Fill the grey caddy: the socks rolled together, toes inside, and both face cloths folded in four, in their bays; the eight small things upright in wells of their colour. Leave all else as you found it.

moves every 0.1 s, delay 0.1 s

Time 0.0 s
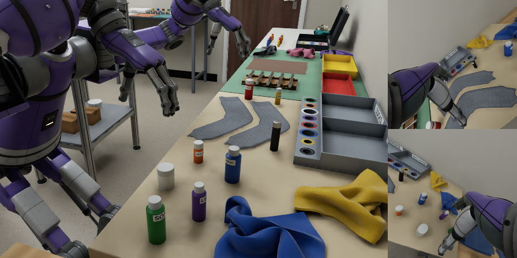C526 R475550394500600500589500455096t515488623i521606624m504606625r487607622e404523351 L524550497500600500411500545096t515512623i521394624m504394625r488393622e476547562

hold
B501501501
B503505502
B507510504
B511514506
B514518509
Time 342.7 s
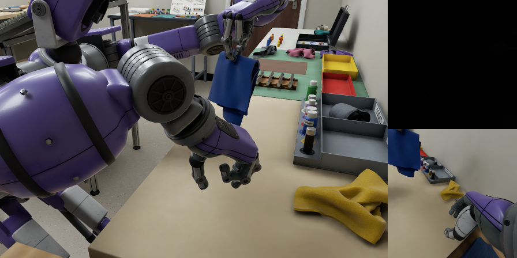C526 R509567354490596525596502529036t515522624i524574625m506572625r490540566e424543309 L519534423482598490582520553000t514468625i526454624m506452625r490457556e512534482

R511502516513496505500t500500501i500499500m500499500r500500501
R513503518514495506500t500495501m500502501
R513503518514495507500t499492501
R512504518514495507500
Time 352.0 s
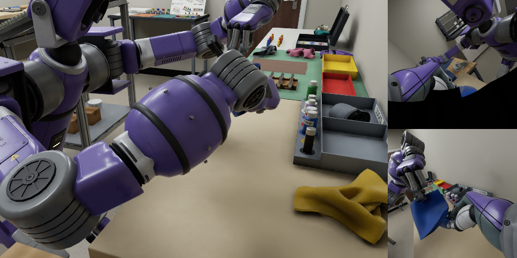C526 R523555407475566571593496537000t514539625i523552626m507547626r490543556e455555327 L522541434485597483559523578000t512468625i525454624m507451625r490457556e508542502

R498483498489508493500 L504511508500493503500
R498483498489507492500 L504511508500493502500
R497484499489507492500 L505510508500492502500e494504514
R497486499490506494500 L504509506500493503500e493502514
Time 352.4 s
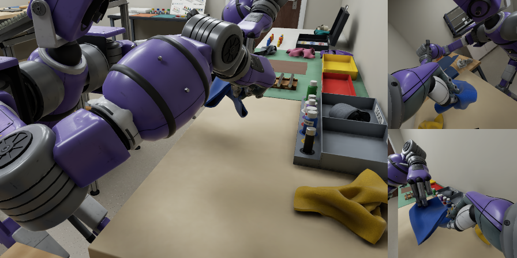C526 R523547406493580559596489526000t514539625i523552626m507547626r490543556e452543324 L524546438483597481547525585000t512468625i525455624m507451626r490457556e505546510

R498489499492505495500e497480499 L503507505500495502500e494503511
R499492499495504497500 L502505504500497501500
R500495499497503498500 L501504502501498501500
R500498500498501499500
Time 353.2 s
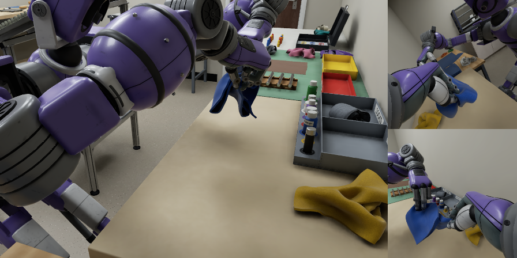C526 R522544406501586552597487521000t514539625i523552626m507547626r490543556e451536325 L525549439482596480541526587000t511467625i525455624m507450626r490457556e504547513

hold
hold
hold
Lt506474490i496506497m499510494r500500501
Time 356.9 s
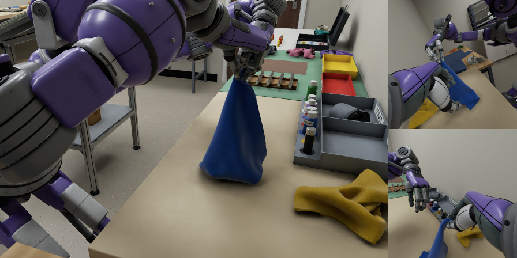C526 R523538405512591540597480516000t514539625i523552626m507547626r490543556e451530326 L529550445474594478518527595043t515483624i523424625m506425625r490460566e500548519

R499486500492504494500 L508502513502487508500m500499500r500500501
R500486500492504494500 L508502514502487508500
R500486500492504495500 L508503514502487507500r500500501
R500487500493504495500 L507503513502488507500
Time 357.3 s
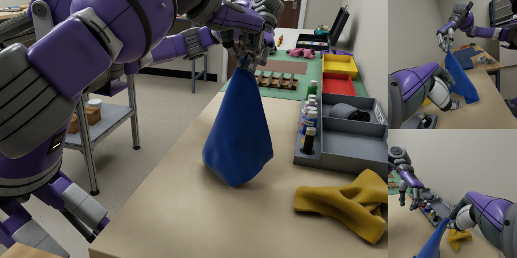C526 R523531404523594527596473513000t514539625i523552626m507547625r490543556e451522330 L532551452467591474493525597041t515481624i523425625m506425625r490460566e496549525

R500487499493504495500 L507503513502487508500
R499487499492504495500 L508503513501487507500
R499486500492504494500 L508503513501487507500
R499487501493504495500 L507502513502488508500
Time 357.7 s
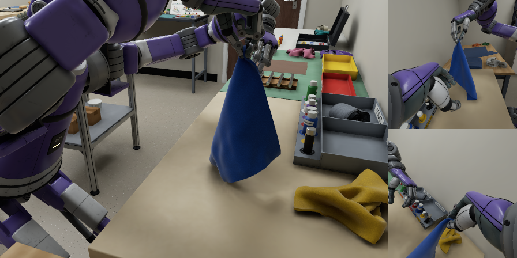C526 R523526403530594516594468511000t514539625i523552626m507547625r490543556e450517332 L535552457463588470474521594041t515481624i523425625m506425625r490460566e493549528

R500488500493504495500 L507502513502488508500e492496508
R501488499493504495500e503492508 L507503512502488507500
R500489500493504495500e505496508 L506502512502489506500
R500491500494503496500e505498507 L505502510501491505500
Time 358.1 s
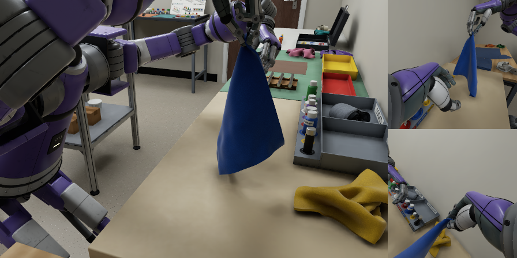C526 R523519403539592502592461509000t514539625i523552626m507547625r490543556e451512336 L538553463458584465453513587041t515481624i523425625m506425625r490460566e489548532

R500492500496502497500e504499505 L505501508501492504500
R500495499497502498500e504501503 L503501505501495503500
R500497500498501499500e504502503 L502501503501497502500
hold
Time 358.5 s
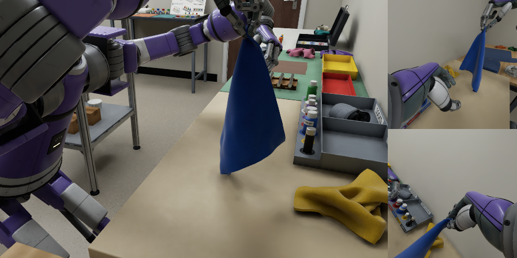C526 R523517402542590496590458508000t514539625i523552626m507547625r490543556e453512338 L540554466457582462444509582041t515481624i523425625m506425625r490460566e488548533

hold
hold
hold
hold
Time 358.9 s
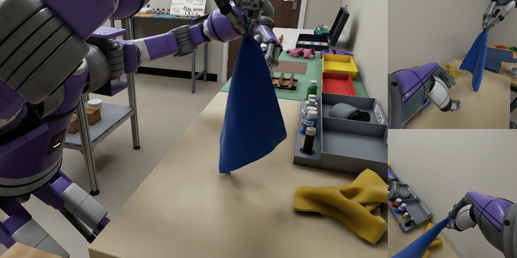C526 R524516403543590495590458508000t514539625i523552626m507547625r490543556e453512338 L540554466457582461443508582041t515481624i523425625m506425625r490460566e488548533

hold
hold
hold
hold
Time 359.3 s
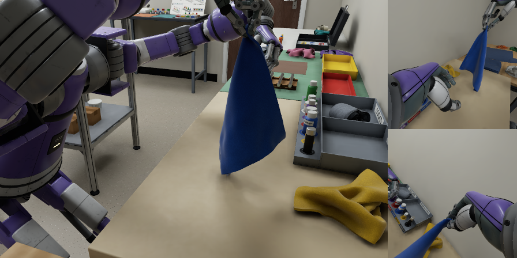C526 R524516403543590495590458508000t514539625i523552626m507547625r490543556e453512338 L540554466457582462443508582041t515481624i523425625m506425625r490460566e488548533

hold
hold
hold
hold
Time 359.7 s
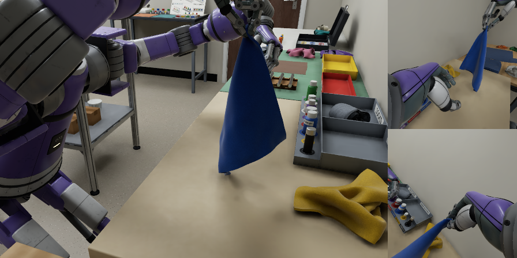C526 R524516402543590495590458508000t514539625i523552626m507547625r490543556e453512338 L540554466457582462443508582041t515481624i523425625m506425625r490460566e488548533

hold
hold
hold
hold
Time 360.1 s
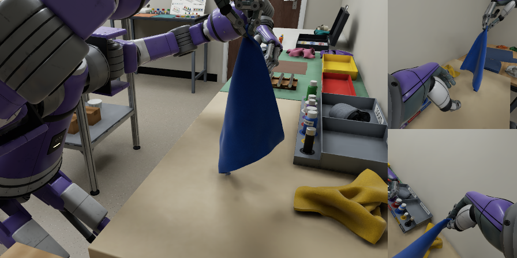C526 R524516402543590495590458508000t514539625i523552626m507547625r490543556e453512338 L540554466457582462443508582041t515481624i523425625m506425625r490460566e488548533

hold
hold
hold
hold
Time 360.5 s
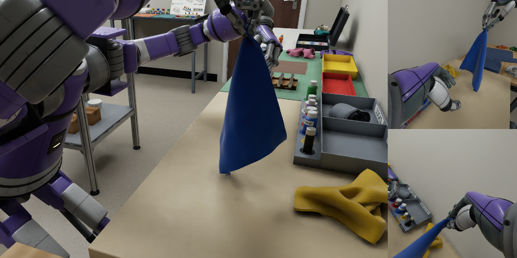C526 R524516402543590495590458508000t514539625i523552626m507547625r490543556e453512338 L540554466457582462443508582041t515481624i523425625m506425625r490460566e488548533

hold
hold
hold
hold
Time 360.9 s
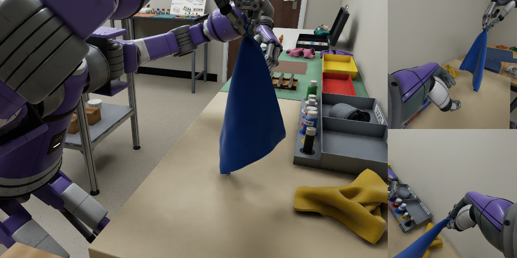C526 R524516402543590495590458508000t514539625i523552626m507547625r490543556e453512338 L540554466457582462443508582041t515481624i523425625m506425625r490460566e488548533

hold
R499500500501499500500
R499500500502498501500
R500499499504496502500
R500498500506494503500
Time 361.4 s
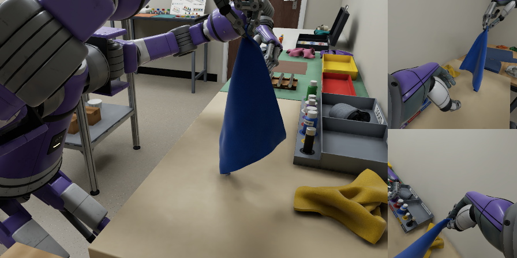C526 R523516403541591500591459510000t514539625i523552626m507547625r490543556e453514337 L540554466457582461443508582041t515481624i523425625m506425625r490460566e488548533

R500498500507493503500
R500499499508492504500
R500498499510491504500
R500498500510491504500
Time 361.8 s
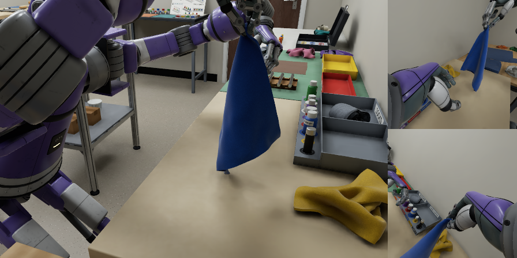C526 R523516403535592516591462516000t514539625i523552626m507547625r490543556e453519333 L540554466457582461443508582041t515481624i523425625m506425625r490460566e488548533

R500499500510491505500
R499499500510490505500
R500499499510490505500
R500499500510490505500
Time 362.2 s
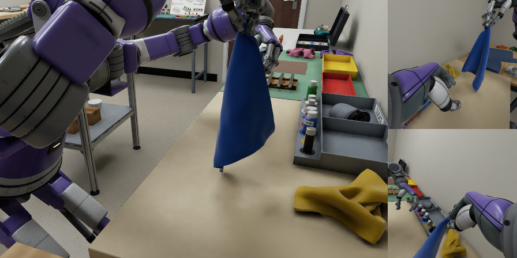C526 R522515404525591534591466524000t514539625i523552626m507547625r490543556e454524331 L540554466457582462443508582041t515481624i523425625m506425625r490460566e488548533

R500499500510491505500
R500499500510491504500
R500499500510490504500
R500500500510490505500
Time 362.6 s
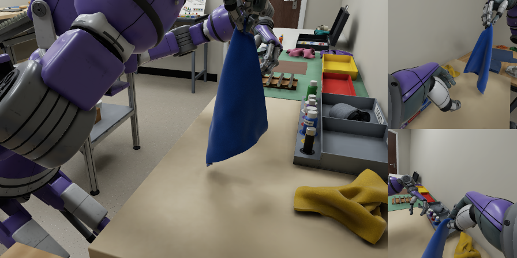C526 R522514404513585550589468532000t514539625i523552626m507547625r490543556e456531330 L540554466457582462443508582041t515481624i523425625m506425625r490460566e488548533

R501500501510490505500
R500499501509491505500
R500499500509491505500
R500500500509492504500
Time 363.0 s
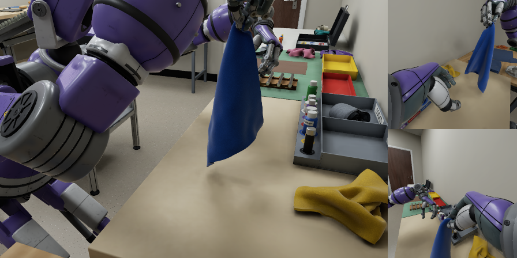C526 R521514405500579561587469539000t514539625i523552626m507547625r490543556e458535331 L540554466457582462443508582041t515481624i523425625m506425625r490460566e488548533

R501500501507493503500
R501500501506494503500
R500500500504496502500
R500500500502498501500
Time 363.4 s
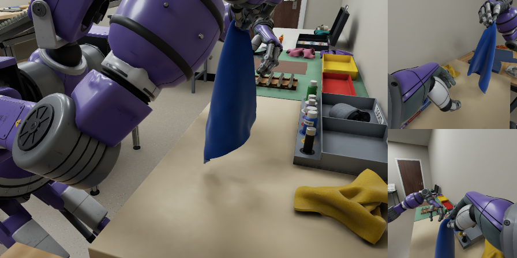C526 R521514406490572569584469544000t514539625i523552626m507547625r490543556e461539333 L540554466457582462443508582041t515481624i523425625m506425625r490460566e488548533

R499500500501499501500
hold
R500500500
hold
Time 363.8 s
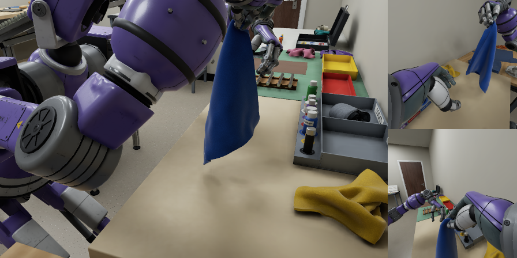C526 R521513406489571570584469545000t514540625i523552626m507547625r490543556e461540333 L540554466457582462443508582041t515481624i523425625m506425625r490460566e488548533

hold
hold
hold
hold
